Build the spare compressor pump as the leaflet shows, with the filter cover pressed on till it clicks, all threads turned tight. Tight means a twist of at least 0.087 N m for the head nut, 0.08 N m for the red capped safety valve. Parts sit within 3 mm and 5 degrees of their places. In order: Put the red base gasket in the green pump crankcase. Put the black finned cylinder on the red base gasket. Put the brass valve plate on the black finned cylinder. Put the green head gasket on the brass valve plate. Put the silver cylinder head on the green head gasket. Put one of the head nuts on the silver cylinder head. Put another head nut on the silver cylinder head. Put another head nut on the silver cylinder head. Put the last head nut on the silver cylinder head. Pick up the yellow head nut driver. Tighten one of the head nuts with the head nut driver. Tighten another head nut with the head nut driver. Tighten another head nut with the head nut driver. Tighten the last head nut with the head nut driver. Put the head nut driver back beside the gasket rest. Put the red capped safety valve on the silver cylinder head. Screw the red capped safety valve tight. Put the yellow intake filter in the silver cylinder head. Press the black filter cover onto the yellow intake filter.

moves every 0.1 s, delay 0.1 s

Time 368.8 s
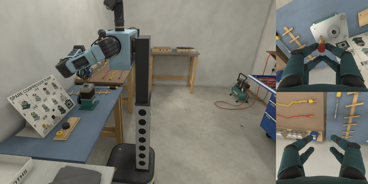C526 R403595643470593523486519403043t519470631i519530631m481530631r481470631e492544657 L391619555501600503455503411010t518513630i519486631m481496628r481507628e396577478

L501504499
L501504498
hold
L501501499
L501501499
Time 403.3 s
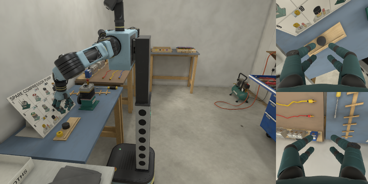C526 R403595643470593523486519403043t519470631i519530631m481530631r481470631e492544657 L382642467491600502558503581030t519523631i519477631m481477631r481523631e430555411

L492536454499485494500e497504502
L494530462499487495500e494502503
L495524474499491497500e492502504
L498519483499494498500e493505504
L500514491
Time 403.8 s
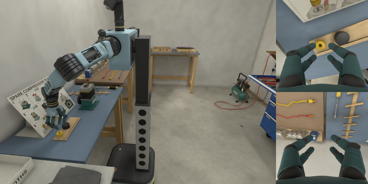C526 R403595643470593523486519403043t519470631i519530631m481530631r481470631e492544657 L379657449500600501540500591030t519523631i519477631m481477631r481523631e429557412

L500508497
L501505500
L501503500
L501502500
L501501500
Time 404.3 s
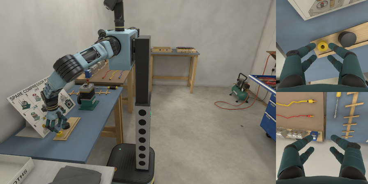C526 R403595643470593523486519403043t519470631i519530631m481530631r481470631e492545657 L379661448500600500539500592030t519523631i519477631m481477631r481523631e428558413

L501501500
hold
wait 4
L501500501
L501500502
hold
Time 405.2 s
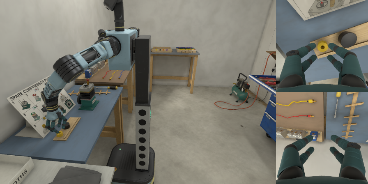C526 R403595643470593523486519403043t519470631i519530631m481530631r481470631e492545657 L379661448500600500539500592030t519523631i519477631m481477631r481523631e428558413

hold
hold
L501506500
L502513500500499500500
L502517500
L501516500
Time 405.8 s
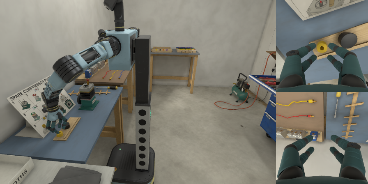C526 R403595643470593523486519403043t519470631i519530631m481530631r481470631e492545657 L379663448500600500539500592030t519524631i519477631m481477631r481523631e427559414

L501513501
L501509500
L501505500
hold
hold
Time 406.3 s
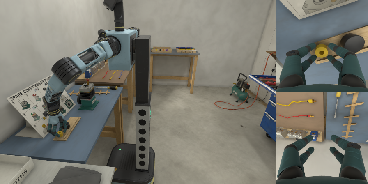C526 R403595643470593523486519403043t519470631i519530631m481530631r481470631e492545657 L379669448500600500538500592030t519523631i519477631m481477631r481523631e424562415

hold
Lt500489500i500511500m500511500r500489500
Lt500497499i500504499m500504499r500496499
Lt500497500i500503500m500503500r500497500
Lt500495500i500505500m500504500r500496500
Lt500496501i500504501m500503501r500497501
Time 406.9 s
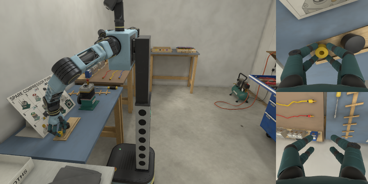C526 R403595643470593523486519403043t519470631i519530631m481530631r481470631e492545657 L379669448500600500538500592020t519519631i519482631m481482630r481518630e424562415

Lt500495500i500504500m500504500r500496500
Lt500499500m500501500r500499500
Lt500496498i500506498m500506498r500494498
L501497500
L501493500t500496499i500507498m500507498r500493498
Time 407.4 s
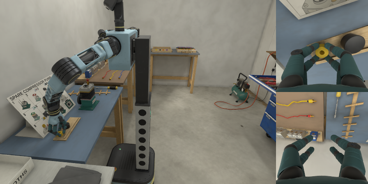C526 R403595643470593523486519403043t519470631i519530631m481530631r481470631e492545657 L379669448500600500538500592012t519514631i519486631m481485631r481515631e424562415

L501488500
L501482500i500505498
L501482500
hold
L501495499
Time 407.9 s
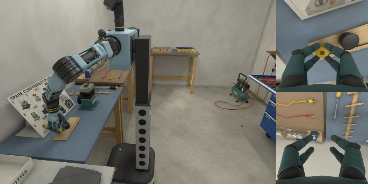C526 R403595643470593523486519403043t519470631i519530631m481530631r481470631e492545657 L379663448500600500538500592008t519512631i519488631m481487631r481514631e427560413

hold
hold
hold
L502491507500496500500
L504481515500492500500
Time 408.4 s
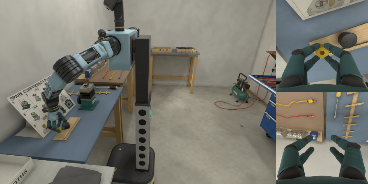C526 R403595643470593523486519403043t519470631i519530631m481530631r481470631e492545657 L379662448500600500538500592008t519512631i519488630m481487631r481514631e427559413

L505470524500486500500
L507461531500481500500
L508453538500477500500
L510447544500474500500
L511445549500470499500
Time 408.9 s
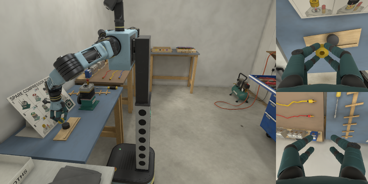C526 R403595643470593523486519403043t519470631i519530631m481530631r481470631e492545657 L381649459500600500517500599008t519512631i519488630m481487631r481514631e429556412

L512447554500468499500e479492510
L513454560500464499500e468494518
L514464566500461499500e459496526
L516477571500459499500
L516487574501457500500
